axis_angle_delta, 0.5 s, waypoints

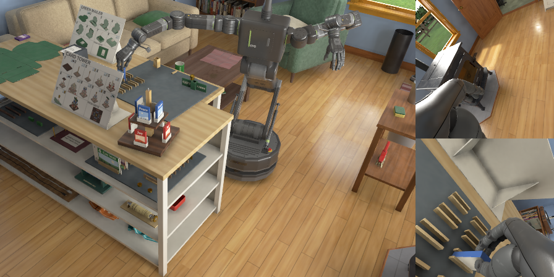R 489 -740 92, -9 -30 -95, 96 -27 0, 8, tips 15 33 124, 24 56 126, 6 56 125, -9 40 59, -21 40 54. L 276 428 293, 0 0 -100, -86 -50 0, 96, tips 15 12 123, 21 -106 124, 4 -106 125, -13 -107 122, -28 -104 102. Base. Camera 2327 357 1183, -77 -22 -60, -32 94 7

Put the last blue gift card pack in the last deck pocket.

right position: 0.0 0.0 3.1; gripper: 0.0; thumb: 0.1 1.2 -0.4; index: -0.2 -0.8 -0.3; middle: 0.0 -0.5 -0.2; ring: 0.0 0.1 -0.2; little: 0.0 0.0 -0.1
left position: 0.1 0.1 -0.1; rotation: -0.71 -0.69 -0.17 0.2
base: 0.0 0.0 0.0
